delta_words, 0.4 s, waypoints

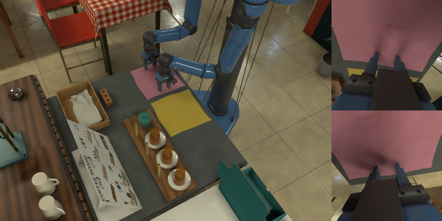R -61 1316 1310, 0 100 0, -89 0 -46, 46. L 28 1316 1136, 0 100 0, 89 0 46, 46. Base. Camera 2130, 2 81 59, 100 -3 0

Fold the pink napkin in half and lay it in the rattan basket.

R down 3 tipaway 0 close 5 L down 3 tipaway 0 close 4 B500500500
